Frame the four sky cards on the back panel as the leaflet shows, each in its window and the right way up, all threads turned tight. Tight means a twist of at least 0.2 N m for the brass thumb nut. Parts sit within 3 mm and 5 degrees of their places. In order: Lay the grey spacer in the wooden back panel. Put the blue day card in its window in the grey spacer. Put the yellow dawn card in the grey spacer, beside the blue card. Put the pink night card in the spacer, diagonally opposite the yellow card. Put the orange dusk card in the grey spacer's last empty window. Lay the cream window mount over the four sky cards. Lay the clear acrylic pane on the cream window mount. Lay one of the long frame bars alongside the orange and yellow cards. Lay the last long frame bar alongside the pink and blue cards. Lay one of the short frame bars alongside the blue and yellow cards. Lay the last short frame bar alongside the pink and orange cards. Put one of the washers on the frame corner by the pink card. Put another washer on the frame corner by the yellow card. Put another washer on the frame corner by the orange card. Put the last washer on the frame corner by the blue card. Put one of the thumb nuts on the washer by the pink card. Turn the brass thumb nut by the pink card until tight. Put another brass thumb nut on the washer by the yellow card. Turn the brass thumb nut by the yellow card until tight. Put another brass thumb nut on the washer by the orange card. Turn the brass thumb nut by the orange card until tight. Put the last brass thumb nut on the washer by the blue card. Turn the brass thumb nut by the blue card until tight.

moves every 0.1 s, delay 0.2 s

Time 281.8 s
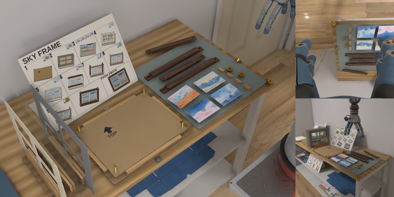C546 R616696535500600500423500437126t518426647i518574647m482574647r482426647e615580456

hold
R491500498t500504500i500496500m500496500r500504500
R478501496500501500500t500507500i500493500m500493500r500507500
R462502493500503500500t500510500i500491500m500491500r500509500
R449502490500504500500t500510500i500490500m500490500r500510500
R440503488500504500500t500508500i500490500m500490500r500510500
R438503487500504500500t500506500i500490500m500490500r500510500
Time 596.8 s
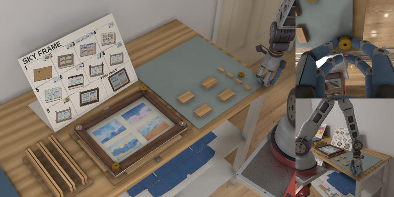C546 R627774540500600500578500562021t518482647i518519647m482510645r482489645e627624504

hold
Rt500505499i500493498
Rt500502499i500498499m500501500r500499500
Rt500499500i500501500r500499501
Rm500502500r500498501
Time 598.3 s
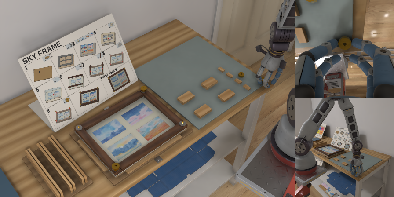C546 R627774540500600500578500562027t518479647i518522647m482517646r482483646e627624504

Rt500509496i500486495m500488495r500512495
Rt500514493i500478490m500482491r500518491
Rt500515493i500478490m500485492
Rt500516494i500477491m500487494r500513494
hold
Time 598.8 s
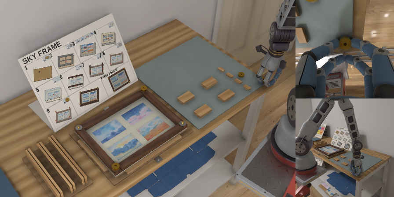C546 R627774540500600500578500562019t518483646i518519646m482506643r482494643e627624504

hold
R499488499500498500500
R495478497500493499500
R484480488500476499500
R472490480500458500500
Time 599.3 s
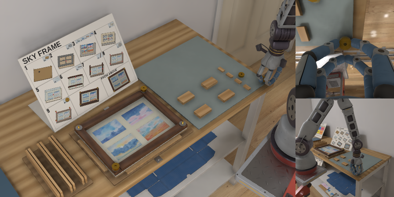C546 R627771539500600500577500564019t518484647i518519646m482505643r482494643e627623502

R466494476500448500500
R464495474500445500500
R464495474499445500500
R464495474499445501500
R464495474499445501500
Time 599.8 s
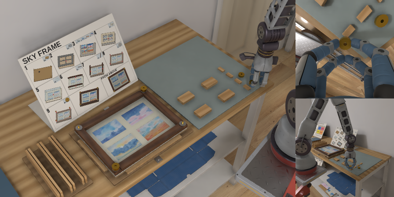C546 R611766528501600501504499600019t518484647i518519646m482505643r482494643e618616492

R464494474500445501500
R464495474500445500500
R464495475500446500500
R464495474499446500500
R464495474499445500500
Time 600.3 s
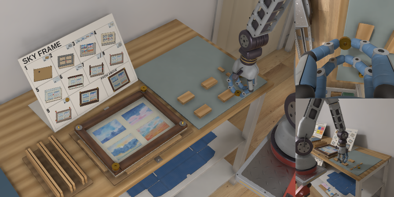C546 R593763515500600501423500564019t518484647i518519646m482505643r482494643e608613482

R464495475499445501500
R464495475499445501500
R464495475499445500500
R464495474500445500500
R464495474500446501500
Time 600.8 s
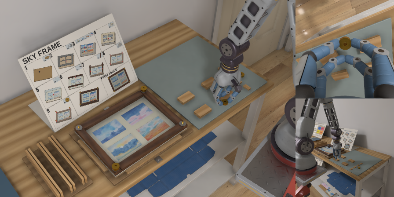C546 R572760500500600500409500458019t518484647i518519646m482505643r482494643e599611472

R464495474499446501500
R464495475499445500500
R464495475499445500500
R463495474499445500500
R464495474500445500500
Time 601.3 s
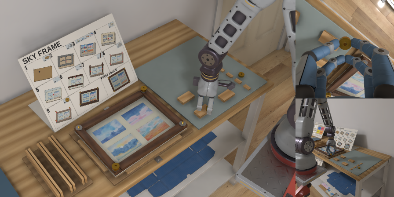C546 R552757486500600500488500401019t518484647i518519646m482505643r482494643e592611464

R465495475500447501500
R467496477499450501500
R474497482499461500500
R483497488500474500500
R492498494500486501500
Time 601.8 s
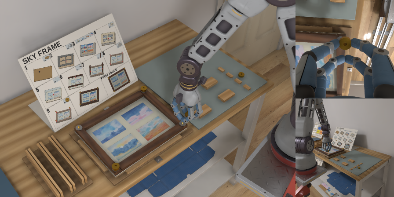C546 R535755474500600500570500428019t518484647i518519646m482505643r482494643e584613457

hold
R500500500
hold
R500502501
R501509504
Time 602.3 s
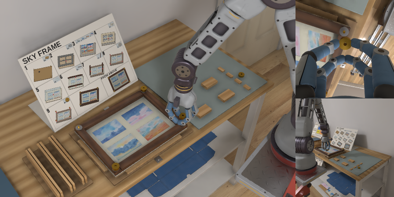C546 R531754471500600500586500448019t518484647i518519646m482505643r482494643e582614455

R503517507
R503518506
R502514504
R500507502
R500502501
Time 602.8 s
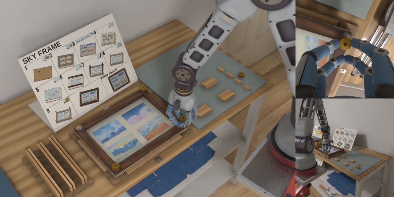C546 R532761473500600500585500448019t518484647i518519646m482505643r482494643e578616458

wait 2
R500500500
R500502500
R500504500
R500505500
R499504500
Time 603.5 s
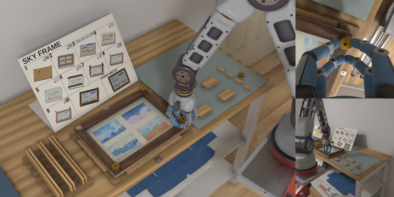C546 R532762473500600500585500448019t518484647i518519646m482505643r482494643e576617459

R499504500
R500504500
hold
R500500500
hold
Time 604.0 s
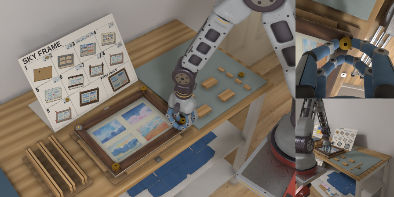C546 R532765473500600500585500448018t518484647i518519646m482505643r482494643e574618459

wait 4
R499500501500512500500
R497500502500525500500
R496500504499540500500
R496500507499552500500
R497501508500558500500
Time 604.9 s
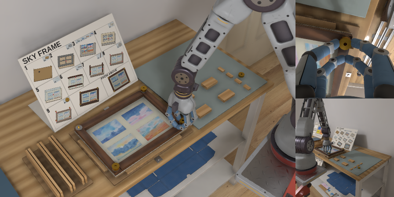C546 R531764474500600500575500434019t518484647i518519647m482505643r482494643e574619459

R499501508500559500500
R501500508500559500500
R502500508500559500500
R504501507500559500500
R506501506500560500500
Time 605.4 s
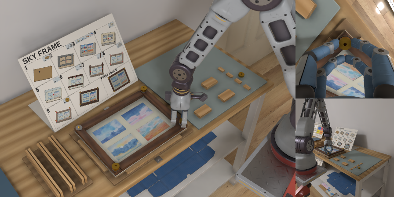C546 R530764478500600500492500400019t518484647i518518646m482505643r482494643e574619462

R507500505500560500500
R507500503500559500500
R508501501500559500500
R508501499500559500500
R508500497500559500500
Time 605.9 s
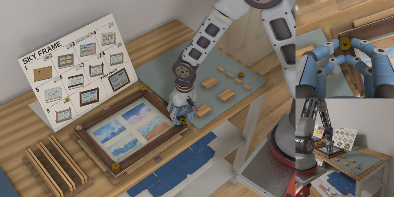C546 R533764481500600500404500471019t518484647i518518646m482505643r482494643e575619463

R507500496500559500500
R506500494500560500500
R505500493500560500500
R503501492500559500500
R501501491500559500500
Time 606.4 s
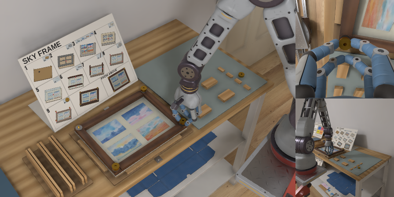C546 R537765480500600500423500564019t518484647i518518646m482505643r482494643e577618463

R500500491501559500500
R498500492501559500500
R496501492500559500500t501515494i500478491m500489495r500511495
R494501493500559500500
R493500495500559500500
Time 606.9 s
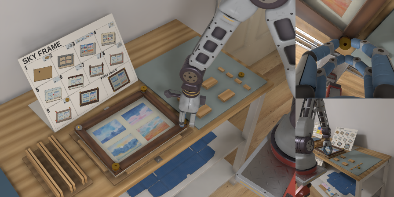C546 R538765476500600501522499598019t518484647i518518647m482505643r482494643e577617460

R492500496500559501500
R491501498500559501500
R492500500500555500500
R495500500500535500500t500514494i500479491
R498500500500513500500
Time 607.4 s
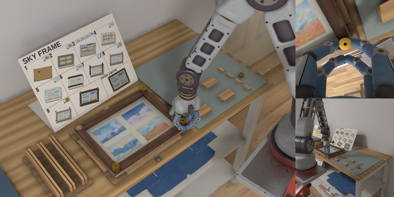C546 R535765473500600500599500515019t519484647i518518647m482506643r482494643e575618459

hold
hold
R500501500500499500500t500510496i500484494m500492496r500508496
R501501500500496500500t500504499i500494499m500497499r500503499
R503500500500481500500t500499500i500500501m500501500r500499500
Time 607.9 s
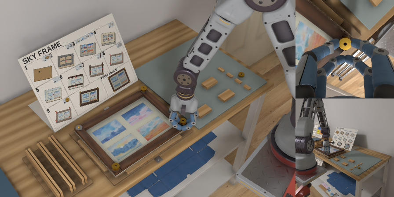C546 R533765473500600500599500484019t519484647i518519647m482505643r482494643e575618459

R505500500500465500500i500501500
R507501501500453500500t500499500m500501500r500499500
R507500502500445500500t500499500i500501499
R507500504500442500500t500497500i500502499m500503500r500497500
R507500505500442500500t500495499i500505499m500509501r500491501
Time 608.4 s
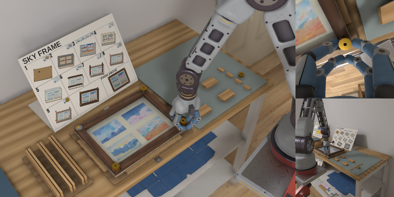C546 R536765473500600500592500539023t519482647i518521647m482507644r482492644e575618459

R505500507500442500500t500497500i500504500m500511502r500489502
R503500508500442499500t500499500i500501500m500510502r500490502
R502500508500442499500i500498500
R500500508500442500500i500497500m500504501
R498500508500442500500r500498501
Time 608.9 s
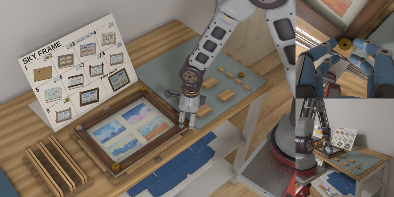C546 R538765476500600500520500598031t519478647i518525647m482518645r482482646e577617461

R497500508500442500500
R496500506500442500500
R494500505500442500500
R492500504500442500500
R491500503500442500500
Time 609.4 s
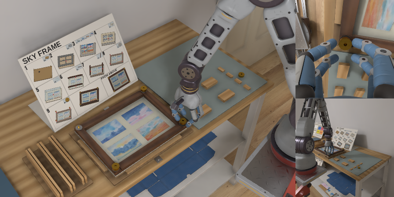C546 R537765480500600500417500556028t519478647i518522646m482521646r482479647e577618463

R492500501500442500500
R492500499500442500500
R492500497500442500500
R492500495500442500500
R494500493500442500500
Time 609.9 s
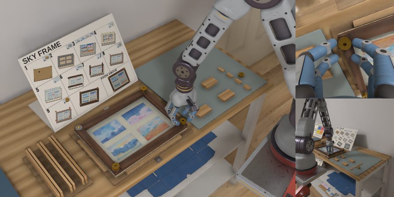C546 R533765481500600500407500464028t519478647i518522646m482521646r482478647e575619463

R495500493500442500500
R497500492500442500500
R499500491500442500500
R502500491500442500500
R503500492500442500500
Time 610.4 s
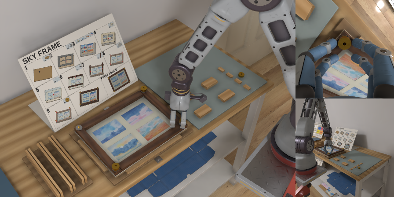C546 R530765477500600499488499401028t519478647i518522646m482521646r482478647e573619462

R505500493500442500500
R505500494500446500500
R504500497500466500500
R501500499
hold
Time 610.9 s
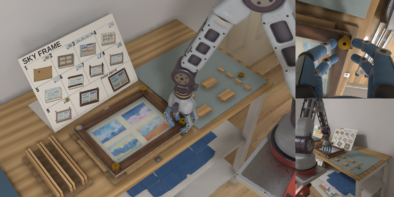C546 R532765473500600500584499446028t519478647i518522646m482521646r482478647e574619459

hold
Rt500503500i500499500m500499500r500502500
R500500501500503501500t500506500i500495500m500496500r500505500
R499500501500509501500t500506500r500505500
R498500502500518500500t500505500i500495500m500496500r500505500
R496500504500535500500t500503499i500498499m500499500r500502499
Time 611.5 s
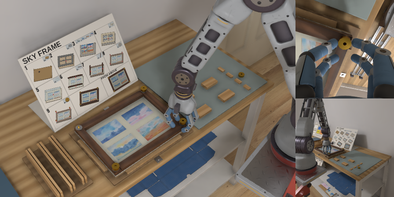C546 R532765473500600500585500448024t519481647i518521647m482520646r482480647e574618459

R496500506500551500500t500506497i500492497m500494498r500506497
R497500507500558500500t500510496i500487495m500489496r500511495
R498500508500560500500t500512495i500484494m500487495r500512495
R500500509500560500500m500492497
R501500509500560500500i500486495r500504499
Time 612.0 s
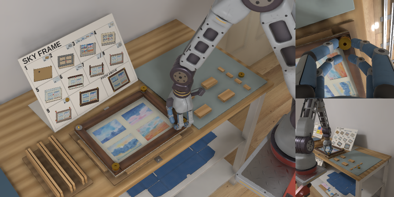C546 R530765476500600500531500405020t519483647i518518646m482512645r482489644e573619460

R503499508500560500500
R505499507500560500500t500511496
R506500505500560500500
R507500504500560500500
R508499502500560500500
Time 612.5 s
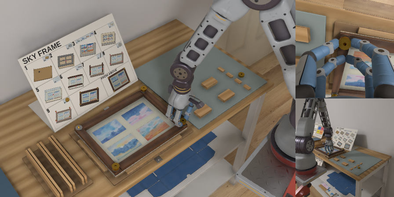C546 R531765480500600500437500422019t518483647i518518646m482507643r482494643e574619463

R509499500500560501500
R508500499500560501500
R508500497500560500500
R507500495500560500500
R506499494500560500500
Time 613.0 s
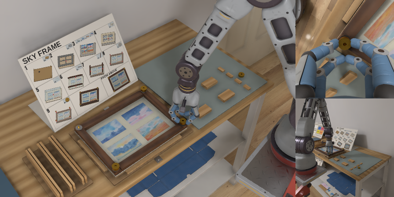C546 R536765481500600500405500532019t518483647i518518646m482507643r482494643e576618463

R504499492500560500500
R502500491500560500500
R500500491500560501500
R499500492500560501500
R497500492500560500500
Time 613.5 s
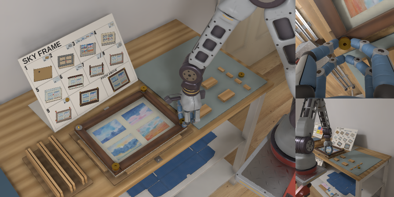C546 R538765477501600500487500599019t518483647i518518646m482507643r482494643e577617461

R495500493500560500500
R494500494500560500500
R493500496500560500500
R492500497500560500500
R492499499500556500500
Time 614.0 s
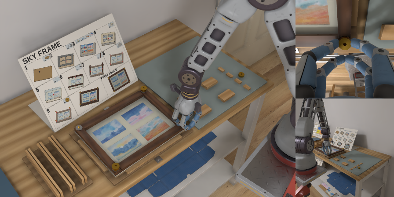C546 R537765473500600500583500556019t518483647i518518646m482507643r482494643e576617459

R495499500500535500500
R498500500500513500500
hold
hold
R501499500500499501500t500509497i499489496m500498499r500502499
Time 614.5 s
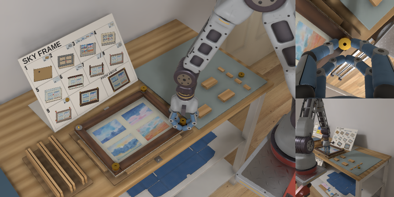C546 R533765473500600500599500484019t518483647i518518646m482507643r482494643e574618459

R501499500500496501500t500503499i500496499m500499500r500501500
R503500500500481500500t500499500i500501500m500501500r500499500
R505500500500465500500
R507500501500453500500i500501500m500501500r500499500
R508500503500446500500t500499500m500501500r500499500
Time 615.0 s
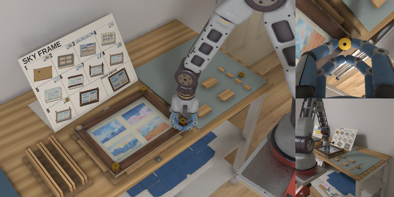C546 R534765473500600500600500496021t518482647i518519647m482508643r482494643e575618459

R507500505500443500500t500497499i500502499m500503500r500497500
R507500506500442500500t500496499i500503499m500504500r500496500
R505500507500442500500t500498500i500502500m500506501r500493501
R503500508501442500500m500507502r500491502
R501500508501442500500i500499501m500507503r500491503
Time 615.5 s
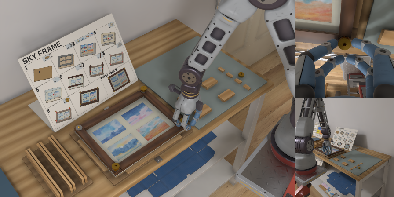C546 R538765474500600500560500580027t518478646i518522646m482511643r482491643e577617460

R500500508500442500500m500506502r500493503
R498500508500442499500i500499500
R496500508500442500500m500503501r500498501
R494500506500442500500
R493500505500442500500r500499500
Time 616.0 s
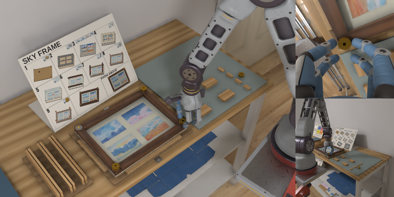C546 R538765478500600500468500595028t518478647i518522647m482519646r482480646e577617462

R492500504500442500500
R492500503500442500500
R492500500500442500500
R491500498500442500500
R492500496500442500500
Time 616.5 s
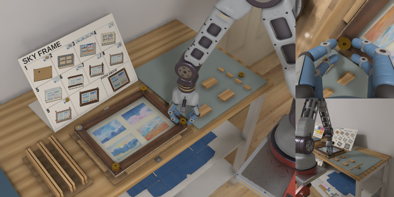C546 R535765481500600500401500517028t518478647i518521647m482521647r482479647e575619464

R493500495500442500500
R494500494500442500500
R496500493500442500500
R498500492500442500500
R499500491500442500500
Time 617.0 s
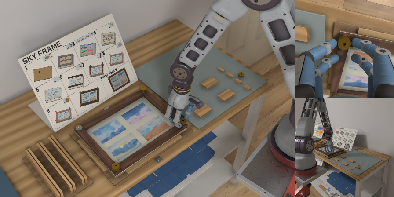C546 R530765479500600500447500415028t518478647i518521647m482521647r482479647e573619462

R501500491500442500500
R503499492500442500500
R505500493500442500500
R506500494500446500500
R504500496500466500500
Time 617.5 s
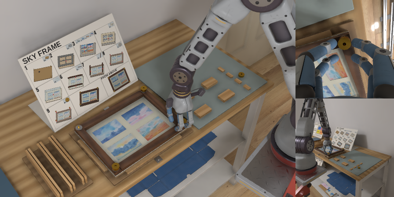C546 R530765475500600500550500413028t518478647i518521647m482521647r482479647e573619460

hold
R500500500500498500500
hold
hold
R500500501500501500500t500503500i500498500m500498500r500502500
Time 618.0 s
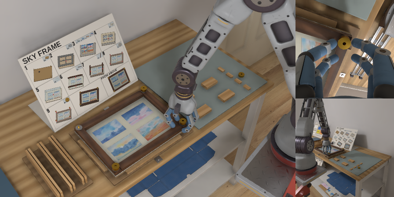C546 R532765473500600500586500449028t518478647i518521647m482521647r482479647e574618459

R499500501500503500500t500506500i500495500m500495500r500505500
R499500501500509500500t500506500m500495500
R498500501500518500500t500502500i500499500m500495500r500505500
R496500504500535500500t500504498i500494498m500496498r500504498
R495501506500551500500t500508496i500489496m500491496r500508496
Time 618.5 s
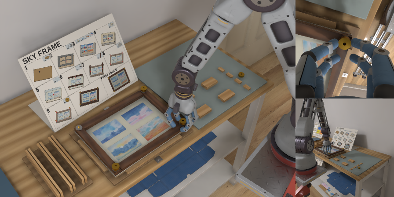C546 R532765473500600500581500441022t518481648i518520647m482517647r482483647e574618459

R496501508500559500500t500511495i500484494m500488494r500512495
R498500508500560501500m500490496
R500500509500560501500t500511496
R501500509500560500500
R503500508500560500500t500510497i500487496m500498500r500502500
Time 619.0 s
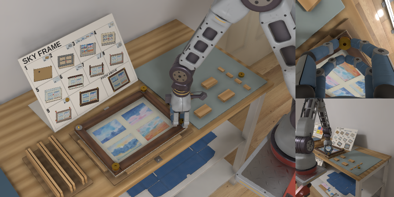C546 R530765477500600500498500400019t518483646i518518646m482506642r482493642e573619461

R505500507500560500500i500485495m500497499r500503499
R506500506500560500500
R507500504500560500500t500511496
R508500502500559500500
R509500501500559500500
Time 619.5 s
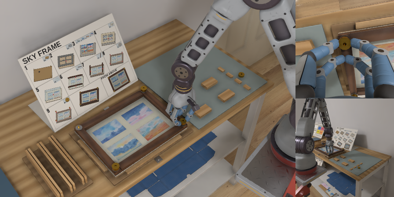C546 R532765481500600500415500448019t518483647i518518646m482506643r482493643e574619463

R509500499500560500500t501508497i500490496m500501500r500499500
R508500497500560500500t501509497i500488496m500499500r500501500
R507500495500560500500t500510496i500487495m500498499r500502499
R506500494500560500500t500511496i500485494m500496498r500504498
R504500492500560500500
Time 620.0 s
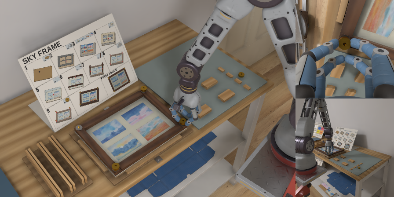C546 R537765480500600500421500561019t519483647i518518646m482507643r482493643e576618463

R503500492500560500500
R501500491500560500500m500497499
R499500491500560500500
R497500492500560500500
R495500493500560500500
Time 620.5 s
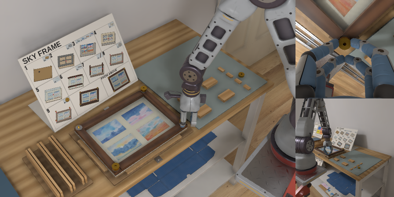C546 R538765477500600500509500600019t518483647i518518646m482506642r482493643e577617461

R494500494500560500500
R493500495500560500500
R492500497500560500500
R492500499500556500500
R495500500500536500500
